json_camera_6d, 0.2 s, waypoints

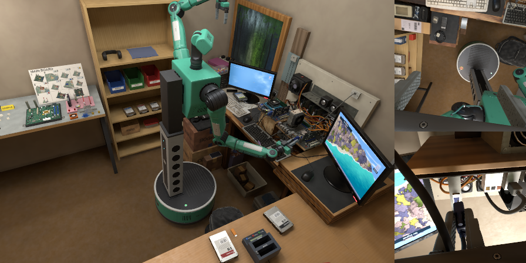R 685 61 1694, 85 -48 20, -45 -49 74, 13. L 171 -809 1751, -5 77 63, 43 59 -68, 110. Base. Camera 2068, 5 -77 -64
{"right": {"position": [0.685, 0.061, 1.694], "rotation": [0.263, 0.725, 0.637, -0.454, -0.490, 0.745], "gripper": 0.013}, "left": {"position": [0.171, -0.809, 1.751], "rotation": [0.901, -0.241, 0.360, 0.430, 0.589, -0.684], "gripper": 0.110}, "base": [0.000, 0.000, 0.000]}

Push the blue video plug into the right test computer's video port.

{"right": {"position": [0.691, 0.059, 1.693], "rotation": [0.281, 0.609, 0.741, -0.446, -0.601, 0.663], "gripper": 0.000}, "left": {"position": [0.171, -0.809, 1.751], "rotation": [0.902, -0.241, 0.359, 0.430, 0.589, -0.684], "gripper": 0.110}, "base": [0.000, 0.000, 0.000]}
